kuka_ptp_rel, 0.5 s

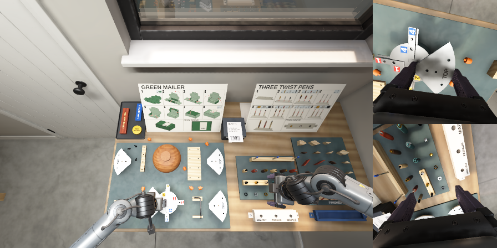R joints 8 77 -54 124 -56 -35 40, 220 -359 1030, 0 0 -100, -99 17 0, 94. L joints -21 30 -37 112 -35 -74 80, 166 147 931, 0 0 -100, 0 100 0, 85. Torso joints 786. Base. Head 0 69. Camera 216 0 1813, 36 0 -93, 0 -100 0

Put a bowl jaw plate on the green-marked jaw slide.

L: PTP_REL {A1 1.00, A2 0.91, A3 -1.84, A4 -0.66, A5 1.68, A6 0.89, A7 -0.18}
L: GRIP(75.4)
